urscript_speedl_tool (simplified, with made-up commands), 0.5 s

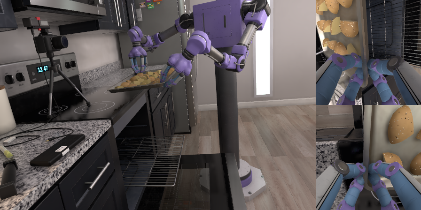R -156 224 1692, -2 100 -8, -85 -6 -53, 2, tips 0 -12 178, 10 0 178, 0 10 178, -11 -2 179. L 9 234 1235, -65 70 29, 73 46 51, 0, tips 0 9 176, 17 -1 177, 4 -10 179, -10 1 178. Camera 712, -3 27 96, 99 12 0

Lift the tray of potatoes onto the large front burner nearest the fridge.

right: speedl(in_tool([-0.154, 0.091, 0.044, 0.03, -0.07, 0.07]), a=5)
right: rq_move(255)
right: set_thumb([0.000, 0.000, 0.000])
right: set_index([0.000, 0.000, 0.000])
right: set_middle([0.000, 0.000, 0.000])
right: set_ring([-0.001, 0.005, 0.000])
left: speedl(in_tool([0.063, -0.098, 0.189, -0.10, 0.15, 0.11]), a=5)
left: rq_move(255)
left: set_thumb([0.000, 0.000, 0.000])
left: set_index([-0.003, 0.002, -0.001])
left: set_middle([0.000, 0.000, 0.000])
left: set_ring([0.000, -0.003, 0.001])
